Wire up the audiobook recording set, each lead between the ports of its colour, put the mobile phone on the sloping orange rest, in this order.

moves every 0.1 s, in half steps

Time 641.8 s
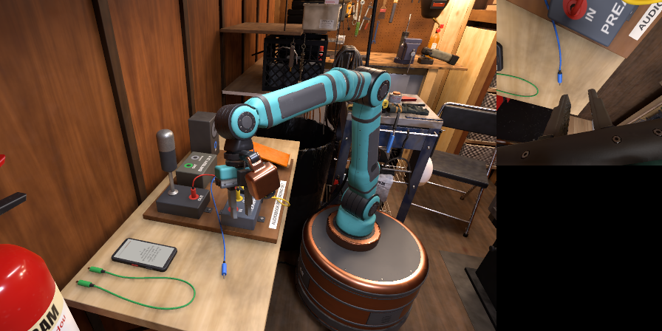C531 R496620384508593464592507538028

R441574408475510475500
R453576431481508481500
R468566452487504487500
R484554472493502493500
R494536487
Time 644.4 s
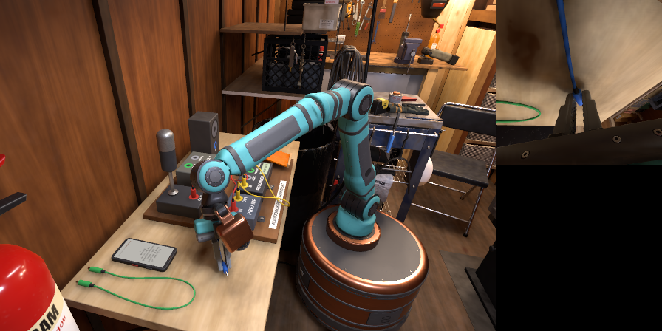C531 R488645370517587453594500534011

R492404547495516492500
R486390573491528488500
R480388598488540481500
R479398614484548476500
R479406626482554472500
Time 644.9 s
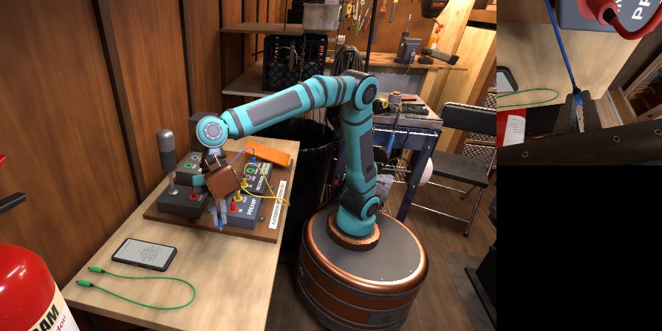C531 R484623388514580442599489508011

R482414632480558471500
R485422636478562470500
R488432638477564469500
R489440644473566467500
R492446647471568466500
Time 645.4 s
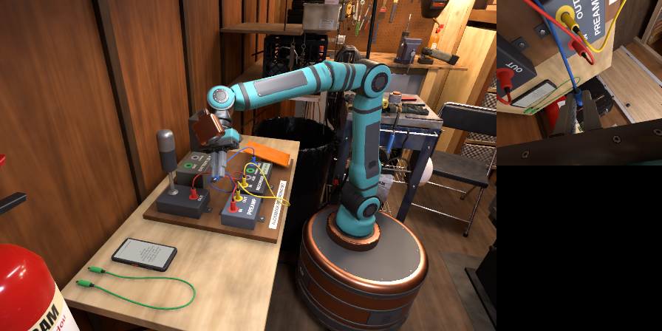C531 R480607419499566425587463467011

R495452650470570465500
R496458652470570465500
R499464654467568466500
R498470656467568466500
R500476657466566467500
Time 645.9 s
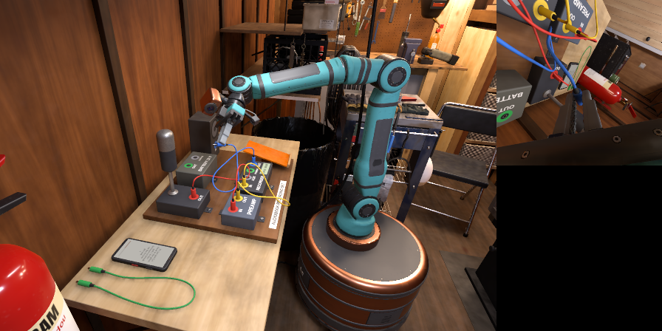C531 R480599453472548417548432444011

R502480658465564469500
R502488661466562472500
R504498662465560474500
R504510662465556476500
R505532653468550480500
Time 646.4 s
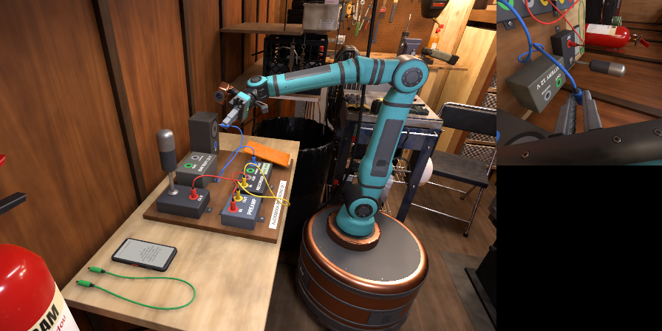C531 R481598489444534425507411454011

R506560640471546482500
R506592609478536486500
R507618570486522492500
R501626533
R492616509
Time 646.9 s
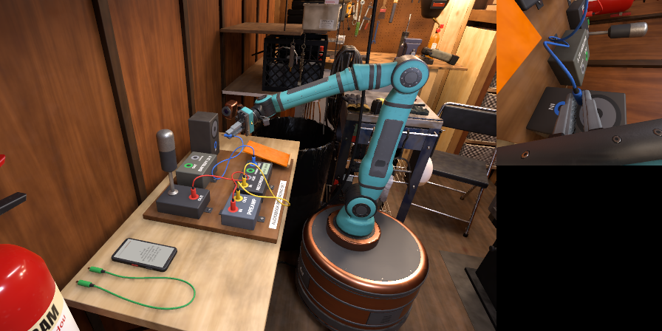C531 R482620507432529433492406467011

R483584501
R475550503
R476520504
R483504504
hold
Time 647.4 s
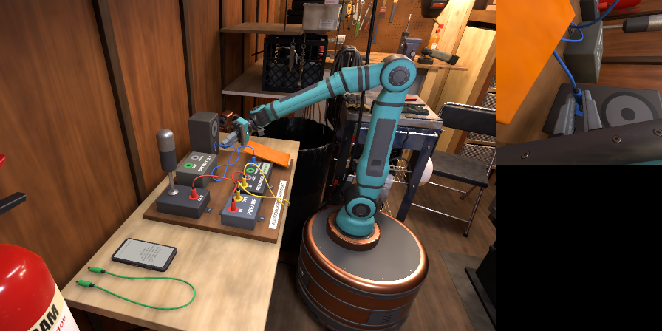C531 R477630508432530433492406466011

hold
R503498499
hold
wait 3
R500496500
R499498502
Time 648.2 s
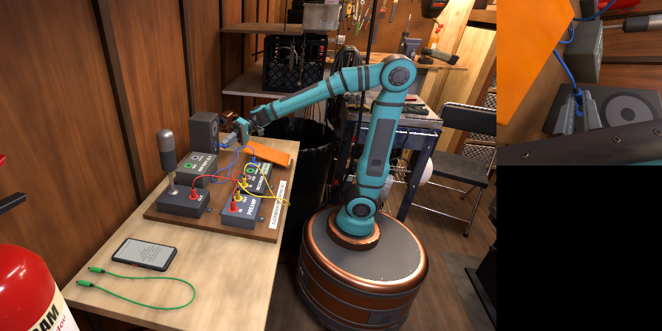C531 R477630508432530433492406466011

R495498504
R492498505
R491496504
R489498503
R490498501
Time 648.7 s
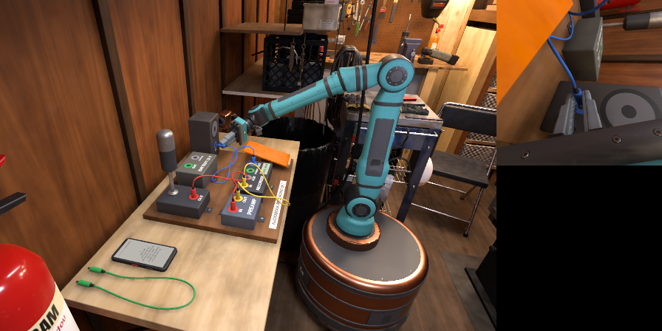C531 R475630509432530433492406466011

R489496503
R489496503
R485496502
R486496503
R483496504
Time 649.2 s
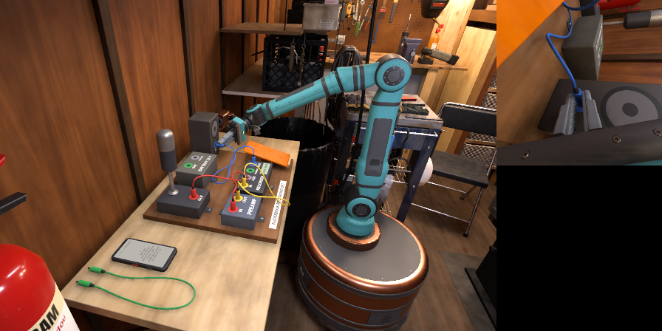C531 R473630509433530432492406466011

R479496504
R476496504
R503498499499502502500
hold
hold
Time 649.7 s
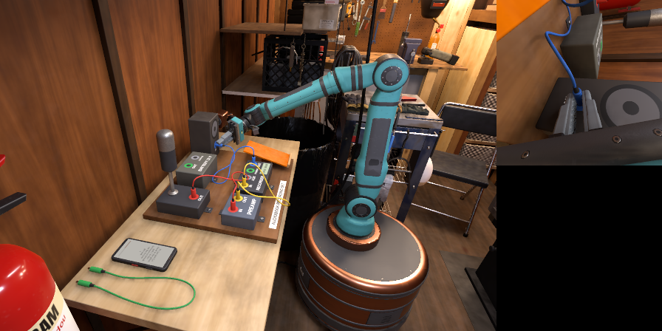C531 R472630509433529432492406467011

hold
hold
hold
R503496499500500500500
hold
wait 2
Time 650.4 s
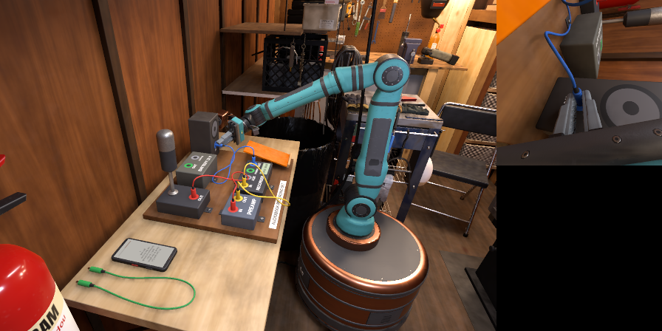C531 R472630509433530432492406467011

R503498499
hold
hold
hold
R503498499500500500517
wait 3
R505494503
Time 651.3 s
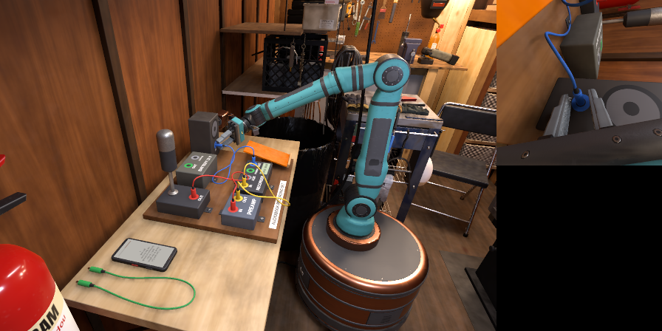C531 R472630509433530432492406467028

R520484513
R534466521500498500500
R540430515504494498500
R533396499506490494500
R520372475510484487500
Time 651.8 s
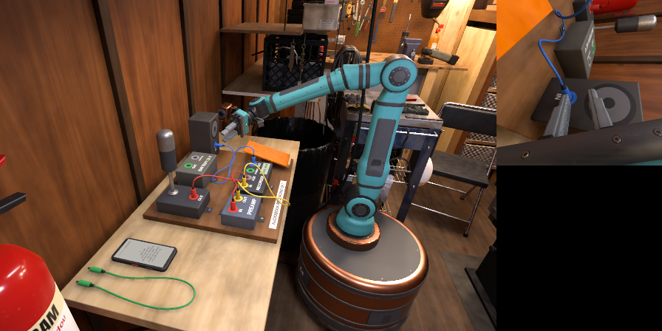C531 R478620512435531431492407465028

R510364452514480485500
R502372428519476481500
R496384406523474481500
R490406386527476483500
R487426372530476486500
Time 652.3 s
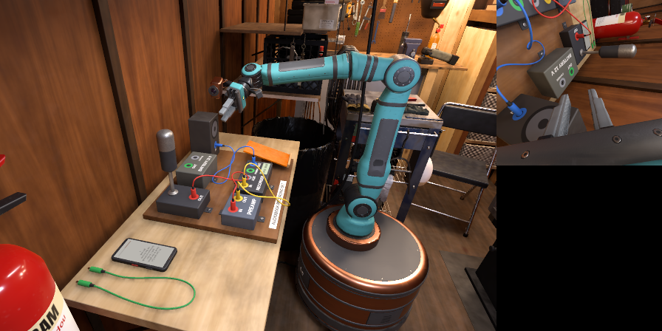C531 R477594495453550427487414450028

R484448361533478488500
R482464357535480489500
R478480353539484491500
R478490353541486495500
R475500353542490497500
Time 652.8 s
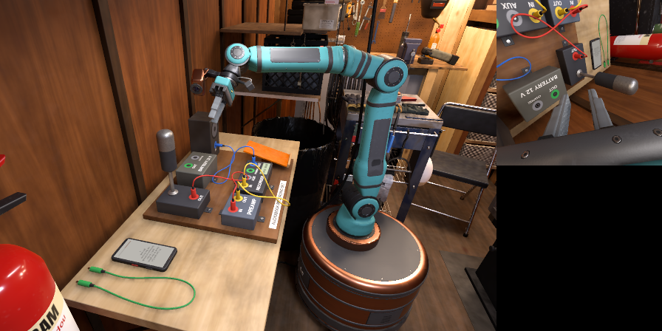C531 R472586464468573439488434426028

R474506355543494498500
R473512357544498501500
R470514357544500506500
R468520361542502507500
R465522361540506511500
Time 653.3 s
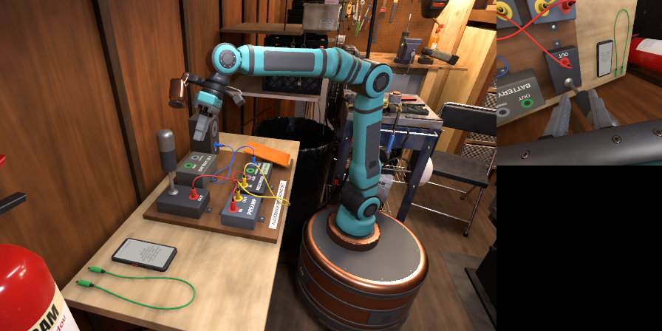C531 R464590432469589467490462408028

R462528362539508512500
R458532362536510515500
R453538366533510518500
R447544369531510519500
R441550375527510521500
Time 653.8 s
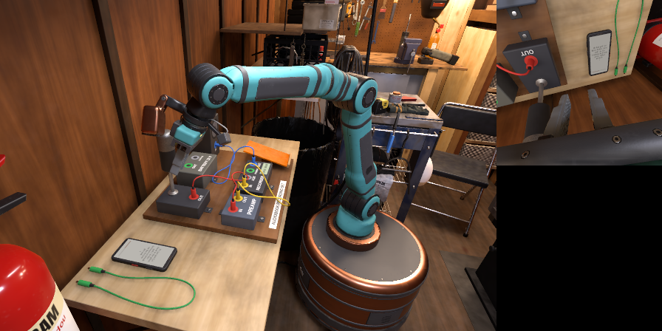C531 R454598402458591495486488402028

R432556381525510525500
R424564390520510529500
R413568400516508531500
R406576412513508532500
R399582427511506532500
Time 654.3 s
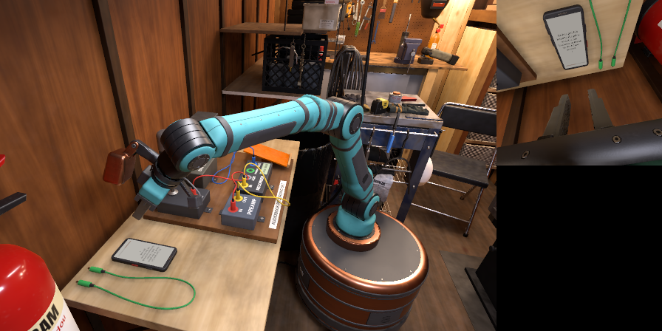C531 R436612378441580512479500402028

R398586440508504533500
R401582456506502532500
R414576468503502525500
R429566478501500517500
R453552488501500510500
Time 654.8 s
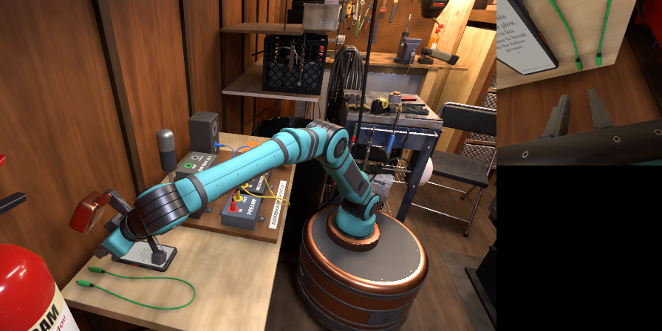C531 R415631368427566518477500403028

R473538495
R488522500
hold
hold
hold
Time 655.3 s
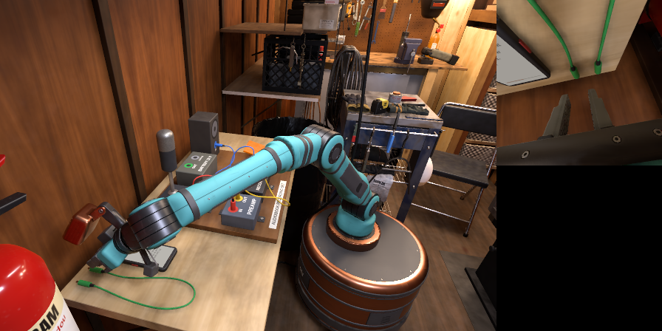C531 R411636368426564518477500403028

R504498500
hold
R502506501
R496518502
R491536504
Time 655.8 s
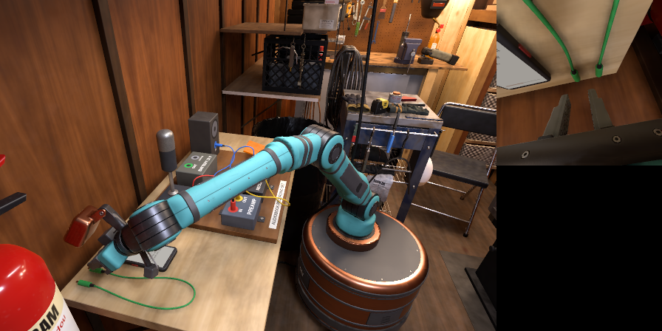C531 R410639368425564518477500403028

R487546506500502500500
R488546504
R491538504
R494524501
hold
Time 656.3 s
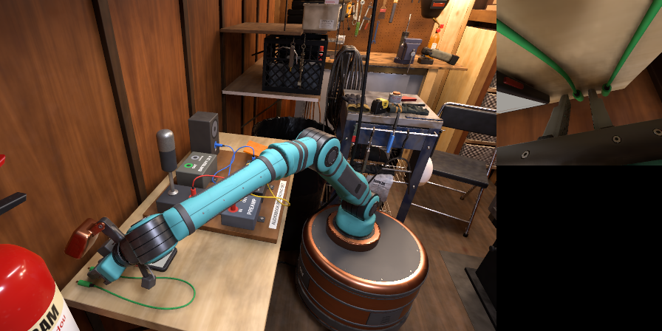C531 R407648369426564518476500403028

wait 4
R503496502
hold
hold
hold
R502496501499500502472
hold
hold
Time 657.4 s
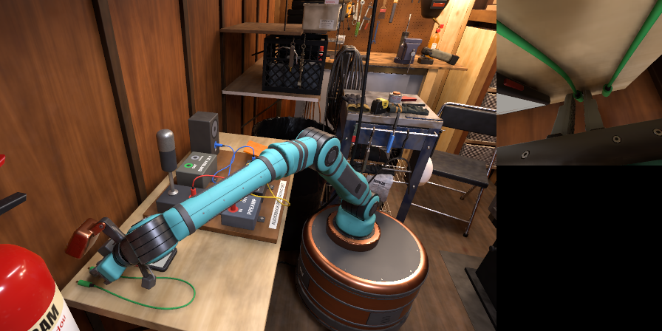C531 R407648369425564518476500403011

hold
R504492500
R510472499503500499500
R519446500506496499500
R543418510516484493500
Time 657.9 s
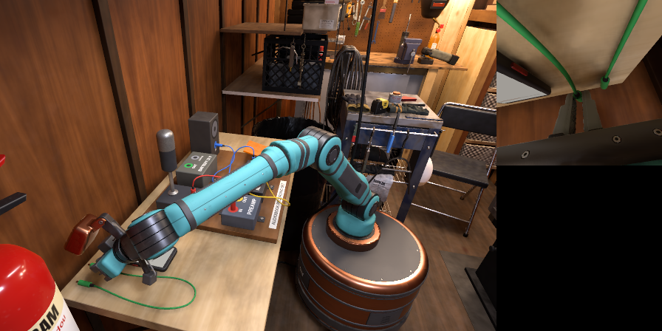C531 R409643369426564519478502403011

R571402522530470490500
R597400541542458486500
R613408557552448485500
R618422575557440483500
R618430586561434481500
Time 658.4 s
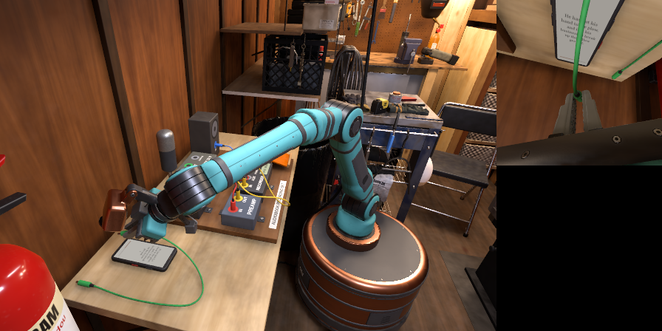C531 R431623380427566515515537408011

R616436594565428481500
R612442601567424482500
R609446609572422483500
R606448614572420483500
R603452615573418484500
